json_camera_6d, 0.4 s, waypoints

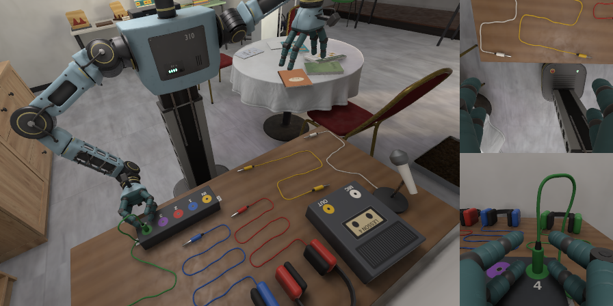R -271 199 657, 50 56 -65, -86 38 -33, 25, tips 19 -21 131, 19 20 131, -19 20 131, -19 -20 131. L 223 -290 654, 8 72 69, -86 40 -32, 112, tips 19 66 131, 19 -66 131, -19 -66 131, -19 66 131. Base. Camera 661, -9 -72 -69
{"right": {"position": [-0.271, 0.199, 0.657], "rotation": [-0.061, -0.731, -0.679, -0.862, 0.382, -0.334], "gripper": 0.025, "thumb": [0.019, -0.021, 0.131], "index": [0.019, 0.020, 0.131], "middle": [-0.019, 0.020, 0.131], "ring": [-0.019, -0.020, 0.131]}, "left": {"position": [0.223, -0.290, 0.654], "rotation": [0.507, 0.566, -0.650, -0.858, 0.405, -0.316], "gripper": 0.112, "thumb": [0.019, 0.066, 0.131], "index": [0.019, -0.066, 0.131], "middle": [-0.019, -0.066, 0.131], "ring": [-0.019, 0.066, 0.131]}, "base": [0.000, 0.000, 0.000]}

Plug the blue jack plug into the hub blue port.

{"right": {"position": [-0.180, 0.157, 0.669], "rotation": [0.027, -0.684, -0.729, -0.677, 0.524, -0.517], "gripper": 0.025, "thumb": [0.019, -0.020, 0.131], "index": [0.019, 0.020, 0.131], "middle": [-0.019, 0.020, 0.131], "ring": [-0.019, -0.021, 0.131]}, "left": {"position": [0.223, -0.290, 0.654], "rotation": [0.507, 0.566, -0.650, -0.858, 0.405, -0.316], "gripper": 0.112, "thumb": [0.019, 0.066, 0.131], "index": [0.019, -0.066, 0.131], "middle": [-0.019, -0.066, 0.131], "ring": [-0.019, 0.066, 0.131]}, "base": [0.000, 0.000, 0.000]}
